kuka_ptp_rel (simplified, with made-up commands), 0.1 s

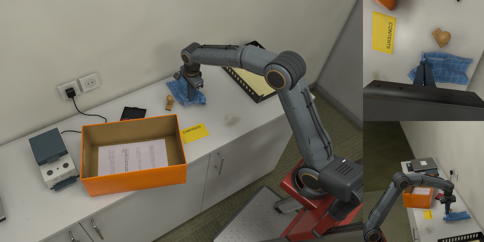R joints -3 32 86 0 63 -74, 718 29 52, -1 0 -100, 97 -24 -1, 3. Torso joints 532. Camera 46 759 1174, 43 -43 -80, -70 -72 1

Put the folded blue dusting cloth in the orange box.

PTP_REL {A1 -0.02, A2 -0.16, A3 -0.35, A4 0.00, A5 0.50, A6 0.02}
GRIP(4.5)
